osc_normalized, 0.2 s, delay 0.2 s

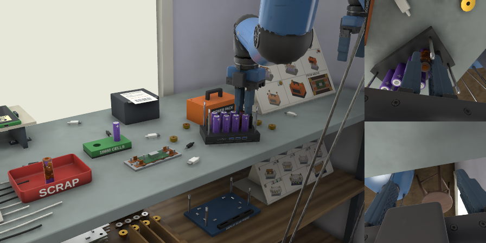R 351 -443 189, 0 0 -100, 0 -100 0, 94. L 412 -26 73, 0 0 -100, -96 -27 0, 17. Base. Camera -272 706 417, 75 -56 -36, -60 -80 0

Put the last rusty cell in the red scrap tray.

[0.000, 0.000, 0.000, 0.000, 0.000, 0.000, -1.00, 0.002, -0.001, 0.120, 0.000, 0.000, 0.000, 0.74, 0.000, 0.000, 0.000]
